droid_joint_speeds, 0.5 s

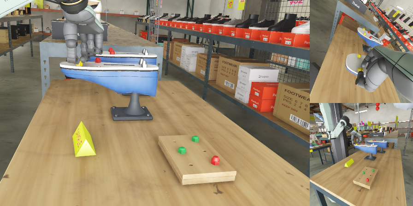R joints -54 -3 120 38 -106 -64, 184 349 161, 0 -1 -100, -67 74 0, 7, tips 23 38 128, 24 76 131, 8 52 89, -14 48 79. Torso joints 721. Base. Camera 932 64 297, -77 56 -29, 57 82 6

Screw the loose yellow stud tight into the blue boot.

[0.00, -0.04, 0.02, -0.03, 0.07, 0.06, 1.00, 0.000, 0.008, 0.000, 0.003, -0.014, 0.000, 0.000, 0.000, 0.000, 0.000, 0.000, 0.000, 0.000, 0.000, 0.000, 0.000]
